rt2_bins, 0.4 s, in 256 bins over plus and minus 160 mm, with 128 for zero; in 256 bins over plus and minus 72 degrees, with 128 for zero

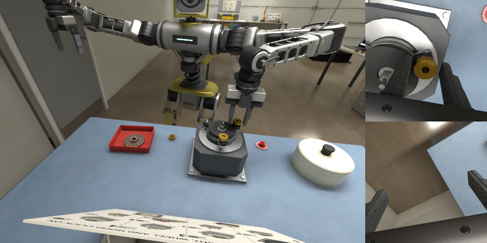R 351 -420 331, 0 0 -100, 7 100 0, 110. L 357 298 169, 0 0 -100, -17 99 0, 39. Base. Camera 875 290 498, -77 -29 -57, -37 93 2

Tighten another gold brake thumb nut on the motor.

0 128 128 128 128 128 128 0 128 128 128 128 128 219 165 128 128 128
